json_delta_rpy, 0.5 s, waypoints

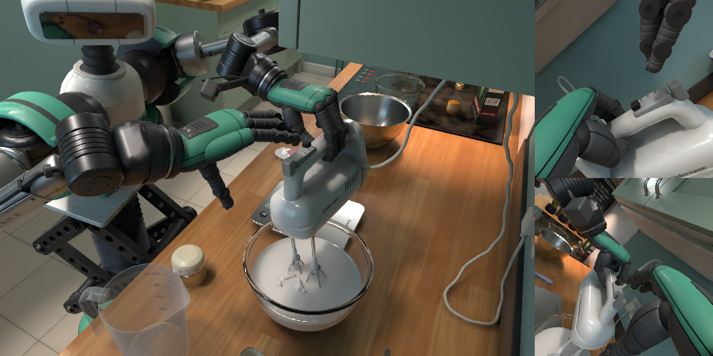R 475 -239 311, 40 42 -82, 42 71 56, 96, tips 15 -13 123, 21 106 124, 4 106 126, -13 107 122, -28 104 102. L 557 -121 275, 51 -17 -84, -80 25 -54, 0, tips 14 -39 121, 23 -54 122, 5 -50 123, -10 -44 56, -22 -42 51. Base. Camera 631 -657 632, -25 76 -61, 95 31 0

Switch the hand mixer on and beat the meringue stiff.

{"right": {"position": {"x": 24.1, "y": 48.0, "z": -13.4}, "rotation": {"roll": -0.3, "pitch": -1.5, "yaw": -1.4}, "thumb": {"thumb_x": -0.1, "thumb_y": -0.2, "thumb_z": 0.3}, "index": {"index_x": 0.4, "index_y": -0.3, "index_z": 0.3}, "middle": {"middle_x": 0.0, "middle_y": 0.2, "middle_z": 0.0}, "little": {"little_x": 0.3, "little_y": -0.1, "little_z": 0.5}}, "left": {"position": {"x": -1.7, "y": 0.4, "z": 3.4}, "rotation": {"roll": -0.3, "pitch": 0.0, "yaw": 0.0}, "thumb": {"thumb_x": 6.6, "thumb_y": -35.3, "thumb_z": -20.2}, "index": {"index_x": -3.5, "index_y": 19.8, "index_z": -10.2}, "middle": {"middle_x": -0.4, "middle_y": 11.6, "middle_z": -7.2}, "ring": {"ring_x": 0.0, "ring_y": 0.4, "ring_z": -0.5}, "little": {"little_x": 0.7, "little_y": 0.8, "little_z": 0.7}}, "base": {"forward": 0.0, "left": -0.1, "turn_left": 0.0}}
